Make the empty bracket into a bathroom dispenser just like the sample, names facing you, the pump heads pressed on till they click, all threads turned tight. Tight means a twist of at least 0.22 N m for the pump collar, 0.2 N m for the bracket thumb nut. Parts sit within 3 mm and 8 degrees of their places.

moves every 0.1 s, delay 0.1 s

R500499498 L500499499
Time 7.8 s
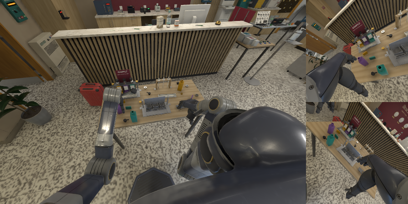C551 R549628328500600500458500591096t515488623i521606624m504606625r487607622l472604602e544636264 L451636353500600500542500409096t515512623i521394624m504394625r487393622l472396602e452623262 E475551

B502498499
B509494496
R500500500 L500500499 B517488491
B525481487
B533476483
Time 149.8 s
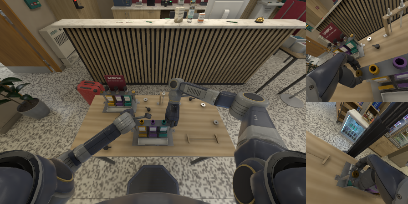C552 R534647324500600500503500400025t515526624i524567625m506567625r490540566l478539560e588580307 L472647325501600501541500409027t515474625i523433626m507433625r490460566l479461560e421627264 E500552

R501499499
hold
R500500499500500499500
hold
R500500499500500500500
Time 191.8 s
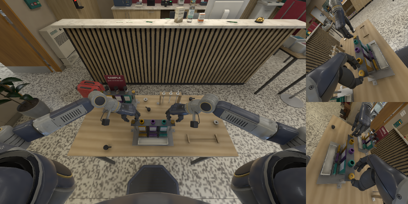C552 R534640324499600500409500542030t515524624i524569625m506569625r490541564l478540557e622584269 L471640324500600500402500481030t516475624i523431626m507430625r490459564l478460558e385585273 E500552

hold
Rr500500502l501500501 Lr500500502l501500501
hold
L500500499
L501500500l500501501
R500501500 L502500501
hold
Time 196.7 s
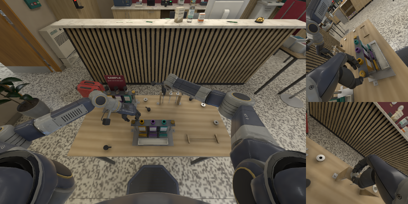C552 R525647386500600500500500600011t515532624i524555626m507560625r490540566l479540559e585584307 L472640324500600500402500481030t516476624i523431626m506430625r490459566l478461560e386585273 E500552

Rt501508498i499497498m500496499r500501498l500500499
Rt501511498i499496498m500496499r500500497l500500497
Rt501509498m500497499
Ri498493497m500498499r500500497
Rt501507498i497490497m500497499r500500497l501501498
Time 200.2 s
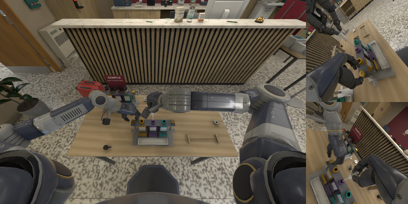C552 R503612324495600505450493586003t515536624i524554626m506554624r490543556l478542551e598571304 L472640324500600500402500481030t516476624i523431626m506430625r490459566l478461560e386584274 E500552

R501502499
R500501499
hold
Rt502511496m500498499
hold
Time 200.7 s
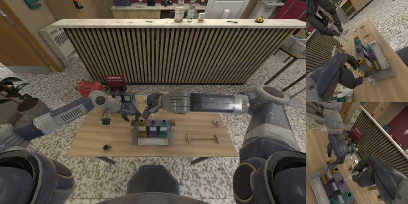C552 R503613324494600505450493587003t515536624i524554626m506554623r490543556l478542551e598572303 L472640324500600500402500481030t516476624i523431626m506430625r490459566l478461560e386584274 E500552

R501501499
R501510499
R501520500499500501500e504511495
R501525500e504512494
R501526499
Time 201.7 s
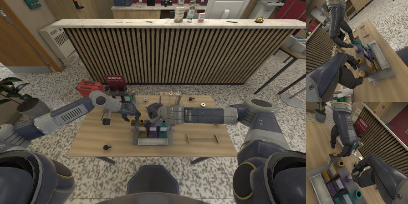C552 R503637324494600504450493587003t515536624i524554626m506554623r490543556l478542551e599585299 L472640324500600500402500481030t516476624i523431626m506430625r490459566l478461560e386584274 E500552

R501520499e500510495
R501511499
hold
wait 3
Rt501508498i498493498
R500498500t500503499i499498499m500499500
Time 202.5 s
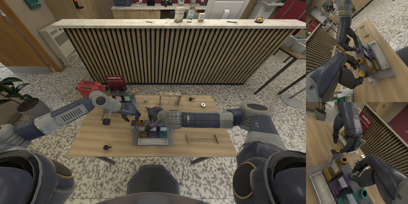C552 R503642324494600504450493587003t515536624i524554626m506554623r490543556l478542551e599588297 L472641324500600500402500481030t516476624i523431626m506430625r490459566l478461560e386585274 E500552

Rt500499500i500501500m500501500
R501496499t500498500i500502500m500502500
R501487499499500499500t500497500i500503500m500504500
R500478500498500497500t500496500i500504500m500505500
R499478499498500496500t501493500i500510499m500508501r500498504l500499501
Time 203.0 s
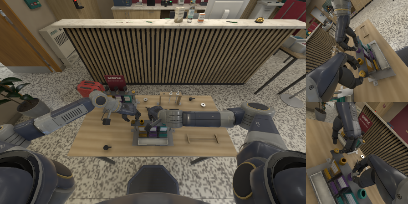C552 R503638324495600503450495587009t514533624i524557626m506557623r490543556l478542551e598585299 L472641324500600500402500481030t516476624i523431626m506430625r490459566l478461560e386585274 E500552

R499481498498500496500t501496500i500508499r500499504l500498505
R500488499498500497500m500505501r500498507l500499504e495487508
R500494499i500501500l500499503
Rm501501501r500500503l500500502
R501499499r500500502
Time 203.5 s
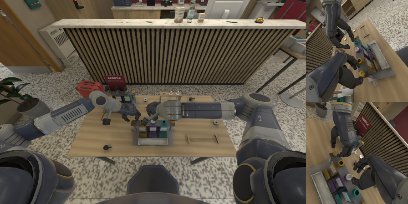C552 R503631324500600500450500587021t515529624i524566625m506565625r490541563l478540556e596580303 L472641324500600500402500481030t516476624i523431626m506430625r490459566l478461560e386585274 E500552

Rr500500502l501500502
hold
R501498500t500497500i500503500m500503500r500500502l500500502
R503490504500501500500l500500502
R507482510500503500500
R514479523500506500500
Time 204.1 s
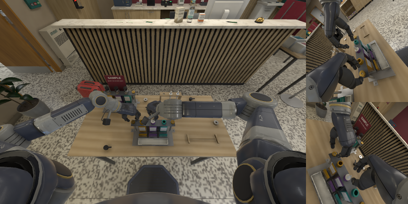C552 R504628325500600500451500587026t515526624i524568625m507567625r490541566l478540559e597578303 L472641324500600500402500481030t516476624i523431626m506430625r490459566l478461560e386585274 E500552

R521480536500509500500l501499500e512485496
R526485543500511500500e511487495
R528491547500511500500e509492495
R528496548500511500500e507496496
R528500547501512500500e503500498
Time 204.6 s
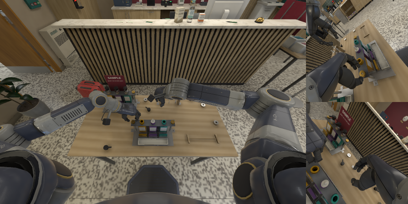C552 R517620347500600499468501595027t515526624i524568625m507568625r490541566l479539559e602572300 L472641324500600500402500481030t516476624i523431626m506430625r490459566l478461560e386584274 E500552

R528503547501512500500e500501500
R527507547501512500500e495504503
R527511546501512500500e492505505
R526516545501511500500e490506506
R523522539501509500500e488509507
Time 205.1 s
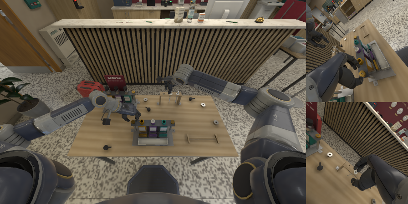C552 R532625374500600500490500600027t515526624i524568625m507568625r490541566l479539559e599574302 L472641324500600500402500481030t516476624i523431626m506430625r490459566l478461560e386584274 E500552

R518526531501508500500
R511524519501505500500
R505518507501502499500
R501511501
R500505499
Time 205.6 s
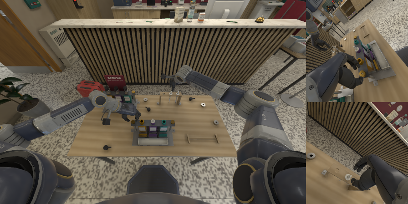C552 R539636386500600500500500600027t515526624i524568625m507568625r490541566l479539559e595579303 L472640324500600500402500481030t516476624i523431626m506430625r490459566l478461560e386584273 E500552

R500501499500500500500
hold
hold
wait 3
R500499498
hold
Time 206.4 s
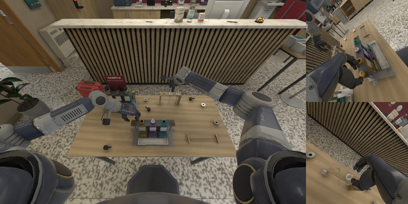C552 R539637386500600500500500600027t515526624i524568625m507568625r490541566l479539559e595579303 L472640324500600500402500481030t516476624i523431626m506430625r490459566l478461560e386584273 E500552

hold
hold
R499510498
R499520498
R499523498e495509500
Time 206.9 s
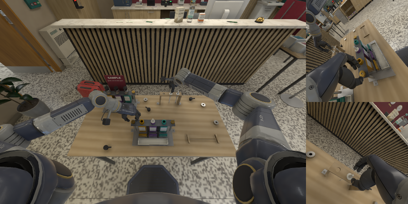C552 R539641386500600500500500600027t515526624i524568625m507568625r490541566l479539559e594581303 L472640324500600500402500481030t516476624i523431626m506430625r490459566l478461560e386584273 E500552

R500519499
R500511499
R500503499
hold
hold
Rt500504500i500496500m500495500
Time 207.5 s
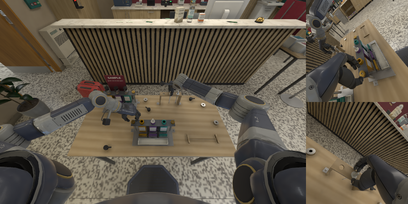C552 R538647386500600500500500600027t515526624i524568625m507568625r490541566l479539559e593583303 L472640324500600500402500481030t516476624i523431626m506430625r490459566l478461560e386584273 E500552

hold
Ri500496500m500495500
Rt500503500i500496500m500495500
Rt500503500i500496500m500495500
Ri500496501m500495500
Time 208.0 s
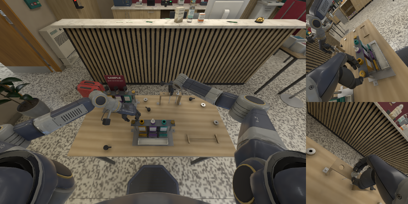C552 R539647386500600500500500600015t515531624i524562625m507560626r490541566l479539559e594583303 L472640324500600500402500481030t516476624i523431626m506430625r490459566l478461560e386584273 E500552

Rt500503500i500496500m500494499
Rt500503500i500495500m500494500
Rt500503501i500494500m500495500
Rt500501500i500495500m499500500
Rt500499500i500494500
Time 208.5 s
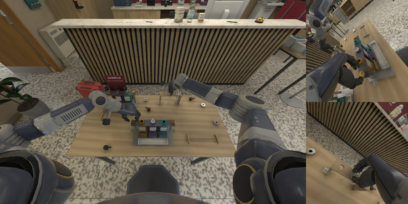C552 R539647386500600500500500600007t515533625i524555626m507555626r490541566l479539559e593583303 L472640324500600500402500481030t516476624i523431626m506430625r490459566l478461560e386584273 E500552

Rt500505498i499498499m499496498
Rt500509497i499497498m500493497r500500497l500501498
Rt501510498l500500497
Ri499497498r500500497l501500497
Rr500500497l501500498
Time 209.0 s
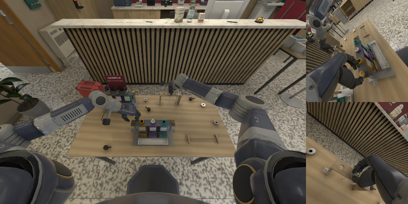C552 R539647386500600500500500600004t516535624i524553625m506554625r490540563l479539557e593583303 L472640324500600500402500481030t516476624i523431626m506430625r490459566l478461560e386584273 E500552

Rr500500497l501501498
Rt500508497i499497499r500500497l500500498
hold
R501492499r500500497l500500498
R501479499
